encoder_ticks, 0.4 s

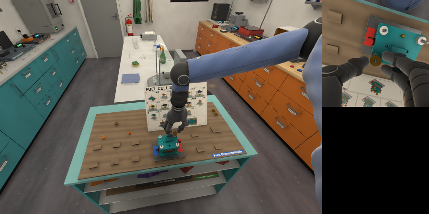R joints 103 34 -112 124 -72 0 72, 607 -119 144, 1 0 -100, -29 96 0, 24, tips 0 -24 177, 15 22 178, -15 22 178. Torso joints 777. Base. Head -4 42. Camera 141 -11 759, 74 -4 -67, -6 -100 0
3221,2432,771,3460,1231,2050,2862,24,0,-24,177,15,22,178,-15,22,178,777,0,0,2048,2007,2526

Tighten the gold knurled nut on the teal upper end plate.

3239,2424,744,3461,1255,2050,2346,24,0,-24,177,15,22,178,-15,22,178,778,0,0,2048,2005,2526
